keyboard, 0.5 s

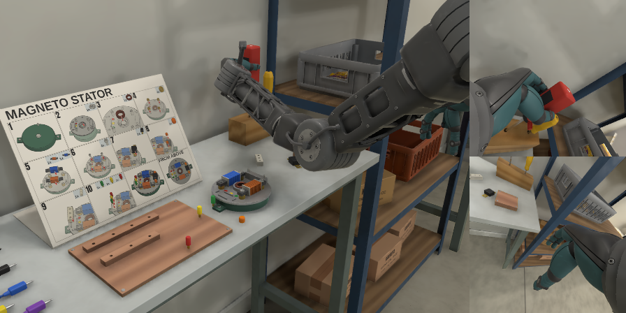R 505 421 1030, 0 100 0, -27 0 96, 86, tips 15 -4 125, 24 97 125, 6 98 125, -10 40 66. L 46 297 1310, 66 11 75, 75 -5 -65, 36, tips 11 -23 123, 20 -73 126, 4 -75 127, -13 -76 122. Base. Camera 529, 0 41 91, 100 -1 0

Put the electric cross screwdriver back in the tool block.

R> x1 L> f10 x15
